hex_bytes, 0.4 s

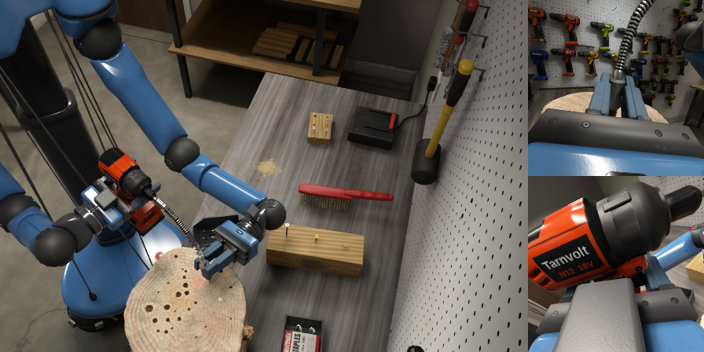R -275 799 594, 65 0 76, 71 35 -61, 66. L -141 905 432, -63 -25 -73, -77 8 64, 21. Base. Camera 1214, -1 80 60, 100 2 0

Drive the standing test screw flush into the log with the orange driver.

79C5258538068008DE5119299A27F071E7FBB48FFF800800800
